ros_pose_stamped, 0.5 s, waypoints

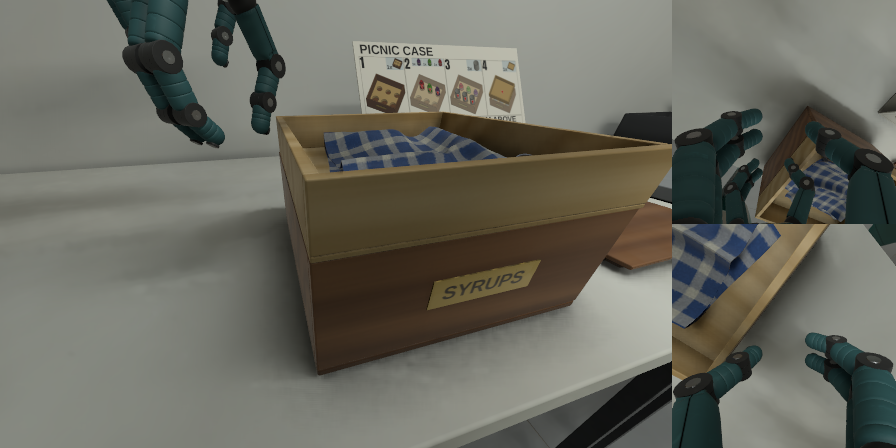R 425 92 960, 0 0 -100, -84 54 0, 42, tips 0 -30 145, 12 29 146, -12 29 147. L 516 159 1022, 0 -1 -100, 69 -72 1, 42, tips 0 30 146, 12 -29 147, -12 -29 147. Base. Head 0 30. Camera 193 0 987, 87 0 -50, 0 -100 0
right_pose: {position: {x: 0.4250, y: 0.0917, z: 0.9597}, orientation: {x: 0.482, y: -0.876, z: 0.000, w: 0.002}}
right_gripper: {position: 0.0421}
right_thumb: {thumb_x: 0.0000, thumb_y: -0.0304, thumb_z: 0.1454}
right_index: {index_x: 0.0115, index_y: 0.0288, index_z: 0.1465}
right_middle: {middle_x: -0.0115, middle_y: 0.0289, middle_z: 0.1466}
left_pose: {position: {x: 0.5160, y: 0.1588, z: 1.0223}, orientation: {x: 0.928, y: 0.372, z: 0.001, w: 0.004}}
left_gripper: {position: 0.0420}
left_thumb: {thumb_x: 0.0000, thumb_y: 0.0299, thumb_z: 0.1457}
left_index: {index_x: 0.0115, index_y: -0.0292, index_z: 0.1466}
left_middle: {middle_x: -0.0115, middle_y: -0.0293, middle_z: 0.1470}
base: {forward: 0.0000, left: 0.0000, turn_left: 0.000}
head: {pan: 0.000, tilt: 0.523}

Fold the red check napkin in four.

right_pose: {position: {x: 0.4286, y: 0.1400, z: 0.8866}, orientation: {x: 0.591, y: -0.807, z: -0.002, w: -0.003}}
right_gripper: {position: 0.0419}
right_thumb: {thumb_x: 0.0000, thumb_y: -0.0302, thumb_z: 0.1454}
right_index: {index_x: 0.0115, index_y: 0.0286, index_z: 0.1465}
right_middle: {middle_x: -0.0115, middle_y: 0.0295, middle_z: 0.1460}
left_pose: {position: {x: 0.5137, y: 0.2678, z: 0.9569}, orientation: {x: 0.880, y: 0.475, z: -0.001, w: -0.001}}
left_gripper: {position: 0.0421}
left_thumb: {thumb_x: 0.0000, thumb_y: 0.0297, thumb_z: 0.1456}
left_index: {index_x: 0.0115, index_y: -0.0297, index_z: 0.1469}
left_middle: {middle_x: -0.0115, middle_y: -0.0296, middle_z: 0.1469}
base: {forward: 0.0001, left: 0.0001, turn_left: 0.000}
